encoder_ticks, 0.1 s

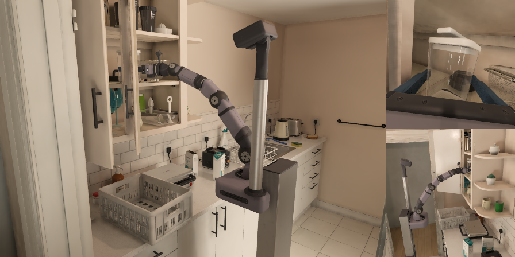R joints -10 28 41 40 26 142, 739 191 784, 90 43 2, 43 -90 2, 128. Torso joints 985. Camera -568 1097 782, 65 -73 -21, -74 -67 0
1940,2362,2516,2502,2341,3667,128,985

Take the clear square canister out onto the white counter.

1939,2363,2513,2501,2342,3669,128,985
